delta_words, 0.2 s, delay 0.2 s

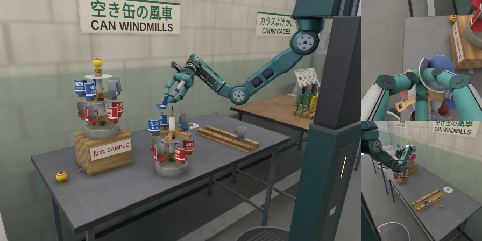R -40 285 1136, -54 72 -44, -23 37 90, 0, tips 0 -7 152, 9 5 152, -6 4 152. Base. Camera 643, 1 32 95, 100 -2 0

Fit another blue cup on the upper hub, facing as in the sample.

R right 19 down 61 near 68 tipnear 1 tipright 19t500511494i487492492m512493492 B500500500
